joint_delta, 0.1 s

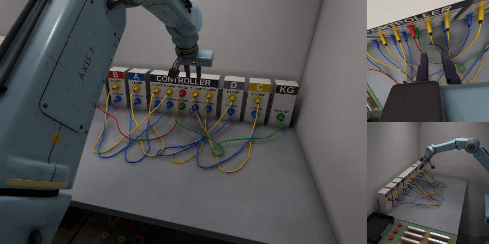R joints -4 44 -10 68 -2 48 -20, 770 -14 1021, 46 -1 -89, -1 -100 0, 24. Torso joints 494. Base. Camera 38 -176 1238, 86 21 -47, 25 -97 1

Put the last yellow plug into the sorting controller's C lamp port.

R500491499507497506498500 B500500500
